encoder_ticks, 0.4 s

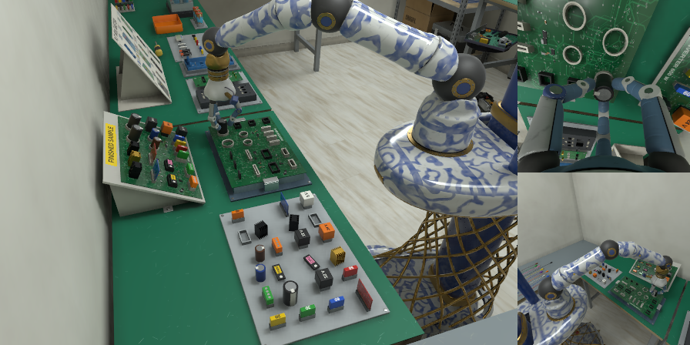R joints 18 59 -18 59 17 63 -28, 610 -270 67, 1 -1 -100, 99 -11 1, 29, tips 0 -23 146, 20 11 147, -20 11 147. Torso joints 535. Base. Camera 632 792 697, -10 -78 -62, -99 14 -2
2250,2724,1849,2718,2237,2766,1731,29,0,-23,146,20,11,147,-20,11,147,535,0,0,2048

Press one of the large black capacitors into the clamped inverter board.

2254,2707,1850,2711,2235,2793,1730,34,0,-25,147,23,13,147,-21,12,147,535,0,0,2048
